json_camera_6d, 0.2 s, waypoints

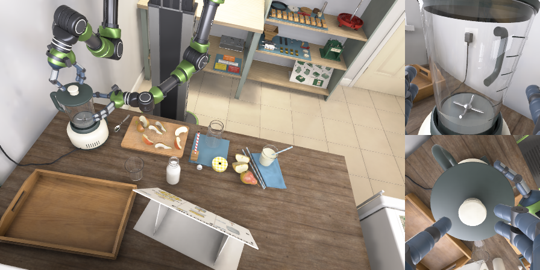R -503 -197 949, -12 62 78, 62 -56 54, 51, tips 0 -34 145, 12 34 147, -12 34 147. L -485 -126 1080, -85 33 -40, -51 -71 49, 126, tips 0 75 145, 12 -74 147, -12 -74 147. Base. Camera 1010, 12 -62 -78
{"right": {"position": [-0.503, -0.197, 0.949], "rotation": [-0.772, -0.553, 0.314, 0.624, -0.562, 0.543], "gripper": 0.051, "thumb": [0.000, -0.034, 0.145], "index": [0.012, 0.034, 0.147], "middle": [-0.012, 0.034, 0.147]}, "left": {"position": [-0.485, -0.126, 1.080], "rotation": [0.125, -0.619, -0.775, -0.509, -0.711, 0.486], "gripper": 0.126, "thumb": [0.000, 0.075, 0.145], "index": [0.012, -0.074, 0.147], "middle": [-0.012, -0.074, 0.147]}, "base": [0.000, 0.000, 0.000]}

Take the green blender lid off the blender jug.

{"right": {"position": [-0.508, -0.184, 0.967], "rotation": [-0.771, -0.553, 0.314, 0.624, -0.561, 0.544], "gripper": 0.056, "thumb": [0.000, -0.037, 0.145], "index": [0.012, 0.036, 0.147], "middle": [-0.012, 0.036, 0.147]}, "left": {"position": [-0.519, -0.114, 1.065], "rotation": [0.119, -0.618, -0.777, -0.509, -0.710, 0.487], "gripper": 0.126, "thumb": [0.000, 0.075, 0.145], "index": [0.012, -0.074, 0.147], "middle": [-0.012, -0.074, 0.147]}, "base": [0.000, -0.001, 0.000]}
